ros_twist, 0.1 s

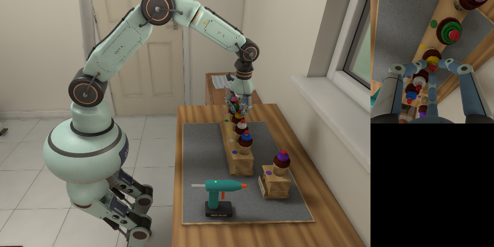R 548 42 950, -1 0 -100, 100 -5 -1, 28, tips 0 -22 146, 19 11 147, -18 11 146. Base. Camera 305 -843 1487, 1 83 -56, 100 -3 -3

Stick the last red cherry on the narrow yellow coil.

twist: {linear: {x: -0.029, y: -0.004, z: 0.110}, angular: {x: 0.00, y: 0.00, z: 0.00}}
gripper: {position: 0.045}
thumb: {thumb_x: 0.000, thumb_y: -0.089, thumb_z: 0.000}
index: {index_x: 0.081, index_y: 0.045, index_z: -0.005}
middle: {middle_x: -0.080, middle_y: 0.044, middle_z: 0.000}
cmd_vel: {linear: {x: 0.000, y: 0.000}, angular: {z: 0.00}}
